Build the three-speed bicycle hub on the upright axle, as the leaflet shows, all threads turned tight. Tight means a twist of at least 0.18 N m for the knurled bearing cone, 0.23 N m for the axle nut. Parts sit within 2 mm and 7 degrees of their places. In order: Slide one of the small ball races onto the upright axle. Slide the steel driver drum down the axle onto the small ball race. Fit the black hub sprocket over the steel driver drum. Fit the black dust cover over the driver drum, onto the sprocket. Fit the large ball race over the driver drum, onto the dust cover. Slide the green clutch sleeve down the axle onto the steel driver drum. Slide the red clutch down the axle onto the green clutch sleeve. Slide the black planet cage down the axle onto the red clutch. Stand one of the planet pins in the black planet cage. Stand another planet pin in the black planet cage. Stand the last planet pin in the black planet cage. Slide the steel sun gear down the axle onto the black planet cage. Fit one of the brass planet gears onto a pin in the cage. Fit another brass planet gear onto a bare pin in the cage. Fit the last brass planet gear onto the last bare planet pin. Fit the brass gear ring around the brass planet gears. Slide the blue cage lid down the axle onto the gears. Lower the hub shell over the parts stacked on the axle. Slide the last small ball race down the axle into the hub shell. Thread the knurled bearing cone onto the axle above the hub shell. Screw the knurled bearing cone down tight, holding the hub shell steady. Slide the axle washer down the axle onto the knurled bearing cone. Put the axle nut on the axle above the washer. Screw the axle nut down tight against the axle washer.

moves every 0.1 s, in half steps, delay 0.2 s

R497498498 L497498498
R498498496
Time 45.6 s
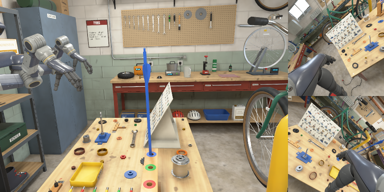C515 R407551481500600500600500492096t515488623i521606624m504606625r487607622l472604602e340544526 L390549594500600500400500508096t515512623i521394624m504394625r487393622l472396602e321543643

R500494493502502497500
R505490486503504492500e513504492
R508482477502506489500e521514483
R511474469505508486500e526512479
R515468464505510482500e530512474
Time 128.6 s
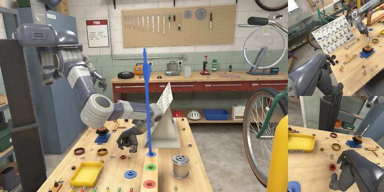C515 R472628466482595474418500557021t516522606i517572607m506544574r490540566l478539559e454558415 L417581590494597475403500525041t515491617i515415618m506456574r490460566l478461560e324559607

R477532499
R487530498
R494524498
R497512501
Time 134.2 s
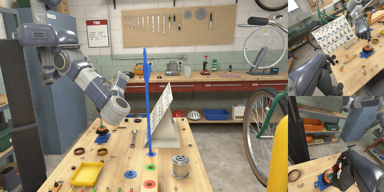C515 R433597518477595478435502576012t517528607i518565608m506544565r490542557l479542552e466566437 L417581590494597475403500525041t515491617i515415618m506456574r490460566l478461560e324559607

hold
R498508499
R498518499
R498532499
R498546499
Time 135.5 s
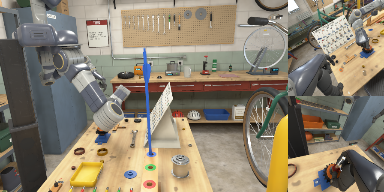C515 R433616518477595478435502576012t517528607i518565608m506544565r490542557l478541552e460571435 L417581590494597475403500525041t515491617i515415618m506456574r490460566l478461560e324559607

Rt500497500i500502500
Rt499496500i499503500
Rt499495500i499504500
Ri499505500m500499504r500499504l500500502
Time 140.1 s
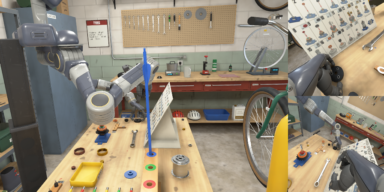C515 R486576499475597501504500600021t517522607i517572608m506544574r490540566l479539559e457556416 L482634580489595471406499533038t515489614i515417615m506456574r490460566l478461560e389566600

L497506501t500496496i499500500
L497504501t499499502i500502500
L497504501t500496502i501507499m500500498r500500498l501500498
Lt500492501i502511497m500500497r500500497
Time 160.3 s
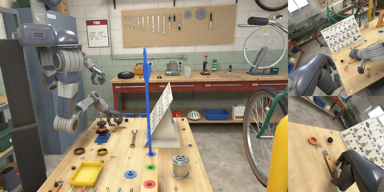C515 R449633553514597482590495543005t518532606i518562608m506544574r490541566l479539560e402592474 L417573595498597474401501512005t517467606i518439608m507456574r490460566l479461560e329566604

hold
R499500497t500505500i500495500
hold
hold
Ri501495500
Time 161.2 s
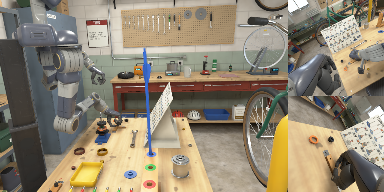C515 R449634553514597482590495543000t518537606i519555608m506544574r490541566l479539560e403592473 L417573595498597474401501512005t517467606i518439608m507456574r490460566l479461560e329566604

Ri500499499m500500497r500500497
Ri500497500m500500497l501500497
Rt500501500i500498500m500500497r500500497
Rm500500497r500500497l501501498
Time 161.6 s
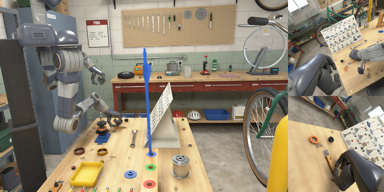C515 R449634553514597482590495543000t518536605i519554607m507544572r490541565l479539558e403592473 L417573595498597474401501512005t517467606i518439608m507456574r490460566l479461560e329566604

Rt500502500i500498499m500500497l500501498
R499494497r499501498
R499484497
R499474497
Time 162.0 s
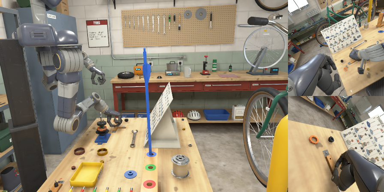C515 R449634553514597482590495543000t517536606i519553607m507544568r490541561l479540555e402592473 L417573595498597474401501512005t517467606i518439608m507456574r490460566l479461560e329566604

R498470496500498500500
R493474496500488500500
R486480493500476500500
R481484489500468500500
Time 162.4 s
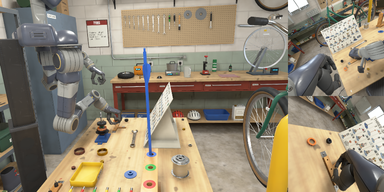C515 R449629553514597482590495544000t517537606i519553607m507544568r490541560l479540555e402591474 L417573595498597474401501512005t517467606i518439608m507456574r490460566l479461560e329566604

R481486489500464500500
R480486491500464500500
R478486490500464500500
R478486490502462501500
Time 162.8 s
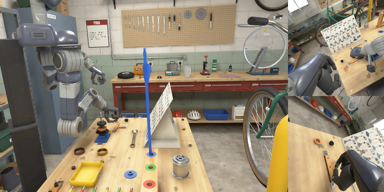C515 R445625552518597486578494563000t517537606i519553607m507544568r490541560l479540555e411593465 L417573595498597474401501512005t517467606i518439608m507456574r490460566l479461560e329566604

R481486489502462501500
R479486488500464500500e556490468
R479486488500464500500e547488469
R481486489500464500500e548484472
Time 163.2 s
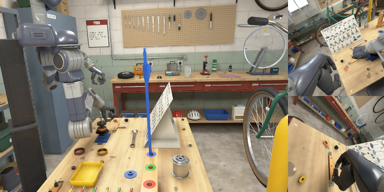C515 R440622550522597493554494584000t517537606i519553607m507544568r490541560l479540555e428592455 L417573595498597474401501512005t517467606i518439608m507456574r490460566l479461560e329566604

R481486489500462500500e550482473
R479488488502462501500e547482474
R481488489502464501500e546480475
R482486488500464500500e543478479
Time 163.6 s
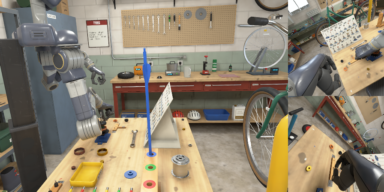C515 R436619549524597498531494595000t517537606i519553607m507544568r490541560l479540555e437589451 L417573595498597474401501512005t517467606i518439608m507456574r490460566l479461560e329566603

R480486487500464500500
R480488487502464501500
R480488487502462501500
R480488487500462500500
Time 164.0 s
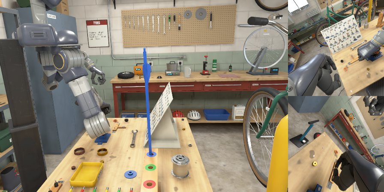C515 R432616547523597506500494600000t517537606i519553607m507544568r490541560l479540555e449582445 L417573595498597474401501512005t517467606i518439608m507456574r490460566l479461560e329566603

R483488486500464500500
R483488486499464502500e547466495
R481488485501462503500
R481488485502462501500
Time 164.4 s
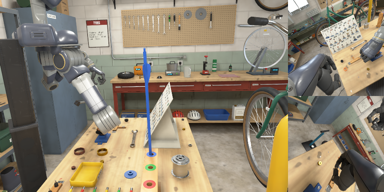C515 R427614544520597513472494596000t517537606i519553607m507544568r490541560l479540555e460575443 L417573595498597474401501512005t517467606i518439608m507456574r490460566l479461560e329566603

R482490483500464500500
R482490483500464500500
R482490483502464501500
R482490483502464501500
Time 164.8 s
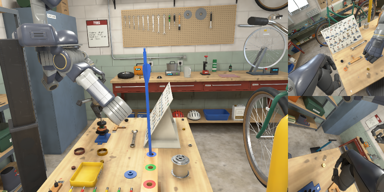C515 R424612542516597517449493585000t517537606i519553607m507544568r490541560l479540555e469567444 L417573595498597474401501512005t517467606i518439608m507456574r490460566l479461560e329566603

R482492480500464500500
R483492479500462500500
R483494479499462502500
R483494479499464502500
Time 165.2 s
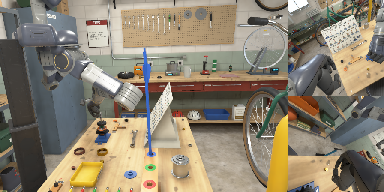C515 R419609538510597522424493565000t517537606i519553607m507544568r490541560l479540555e483549451 L417573595498597474401501512005t517467606i518439608m507456574r490460566l479461560e329566603

R484494477500464500500e527434542
R484494474500464500500e520442538
R483496472501464503500e513456528
R485496473501462503500e506478516
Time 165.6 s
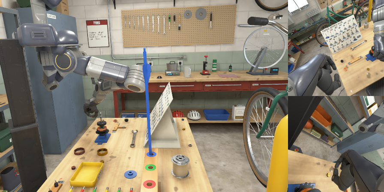C515 R416608533503597524409493541000t517537606i519553607m507544568r490541560l479540555e490534460 L417573595498597474401501512005t517467606i518439608m507456574r490460566l479461560e329566603

R488496475500462500500
R491498477500462500500
R493498478499464502500
R496498481499464502500
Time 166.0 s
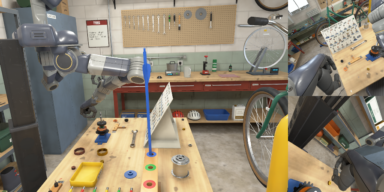C515 R413607528497597524402492517000t517537606i519553607m507544568r490541560l479540555e490531462 L417573595498597474401501512005t517467606i518439608m507456574r490460566l479461560e329566604

R498496482500462500500
R500498486500462500500e500502524
R502498487500464500500
R505498489500464500500
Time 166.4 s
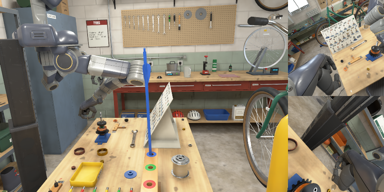C515 R412607524489597522401492489000t517537606i519553607m507544568r490541560l479540555e490535464 L417573595498597474401501512005t517467606i518439608m507456574r490460566l479461560e329566604

R506498487500462500500
R508498488500462500500
R508498491498464499500e499494538
R510498492498464499500e497490544
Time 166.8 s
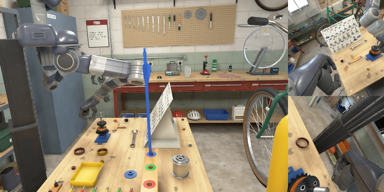C515 R413606521483597517410491458000t517537606i519553607m507544568r490541560l479540555e490535471 L417573595498597474401501512005t517467606i518439608m507456574r490460566l479461560e329566603

R512498493500464500500e496494538
R512498493500464500500e494498537
R513498495500462500500e493496539
R513498495500462500500e492494540
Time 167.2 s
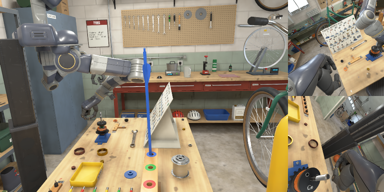C515 R415606520479597512423491437000t517537606i519553607m507544568r490541560l479540555e489534477 L417573595498597474401501512005t517467606i518439608m507456574r490460566l479461560e329566603

R513498495498464499500e492492540
R515500496498464499500e491494538
R516498498500464500500e490494537
R516498498500464500500e489490538
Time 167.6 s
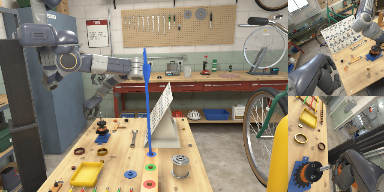C515 R419606519476597504447491416000t517537606i519553607m507544568r490541560l479540555e487532488 L417573595498597474401501512005t517467606i518439608m507456574r490460566l479461560e329566603

R517498497498464499500
R518498498498462499500
R520500499500462500500
R516500498500466500500e488492528
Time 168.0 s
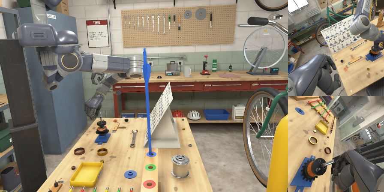C515 R422605519476597498469490405000t517537606i519553607m507544568r490541560l479540555e485531494 L417573595498597474401501512005t517467606i518439608m507456574r490460566l479461560e329566603

R513498499500472500500e489488527
R511498498500480500500
hold
R499500497501498498500
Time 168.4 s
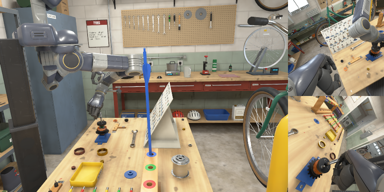C515 R426605519477597491495490401000t517537606i519553607m507544568r490541560l479540555e483529500 L417573595498597474401501512005t517467606i518439608m507456574r490460566l479461560e329566603

hold
hold
hold
R503504495
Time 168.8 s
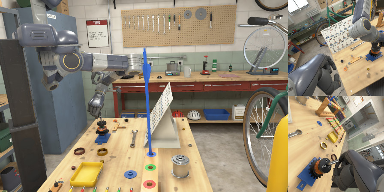C515 R427605519478597490499490401000t517537606i519553607m507544568r490541560l479540555e483529501 L417573595498597474401501512005t517467606i518439608m507456574r490460566l479461560e329566604

R506508492
R508512491
R509514490
R507512493
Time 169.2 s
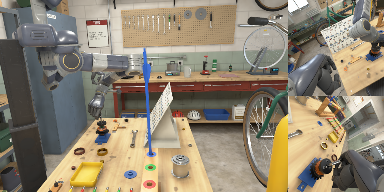C515 R428607518478597490499490401000t517537606i519553607m507544568r490541560l479540555e483530500 L417573595498597474401501512005t517467606i518439608m507456574r490460566l479461560e329566604

R502508497
R498504496
R498504496
hold
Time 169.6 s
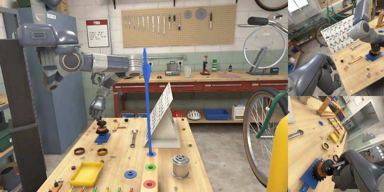C515 R429609517477597490498490401000t517537606i519553607m507544568r490541560l479540555e483530499 L417573595498597474401501512005t517467606i518439608m507456574r490460566l479461560e329566604

R498502496
R498502496
R498504496
R499506497
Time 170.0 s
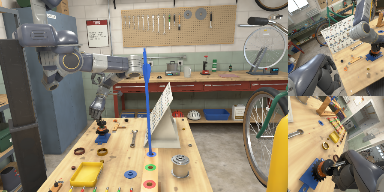C515 R429610517478597490498490401000t517537606i519553607m507544568r490541560l479540555e483531499 L417573595498597474401501512005t517467606i518439608m507456574r490460566l479461560e329566604

R499506497
R499504497
hold
hold
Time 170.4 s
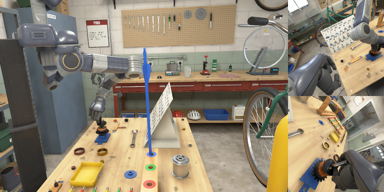C515 R428611517478597490499490401000t517537606i519553607m507544568r490541560l479540555e483532499 L417573595498597474401501512005t517467606i518439608m507456574r490460566l479461560e329566604

hold
R499500497
hold
Rt500501500i500499500
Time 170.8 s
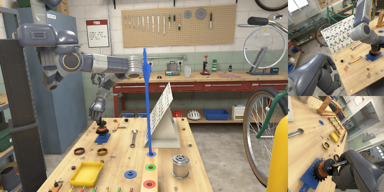C515 R428611517478597490499490401000t517537606i519553607m507544568r490541560l479540555e483532499 L417573595498597474401501512005t517467606i518439608m507456574r490460566l479461560e329566604

R499498497t500499500i500501500
Rt500497500i500502500
Rt500496500i499504500
Rt500496500i499504500
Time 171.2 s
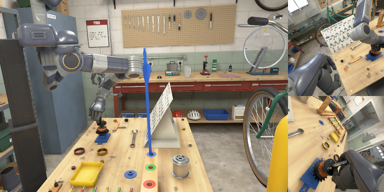C515 R429611517478597490499490401000t517536606i519554608m507544568r490541560l479540555e483532499 L417573595498597474401501512005t517467606i518439608m507456574r490460566l479461560e329566604

Rt500498500i499505500m500500502r500500502l500500502
R498498499 L501500496t500501500i499499500
R498488499t501501500i500503500m500501503 L504506491503502499500
R497476498m500500502r500500502l500500502e502484501 L510514482504504498500
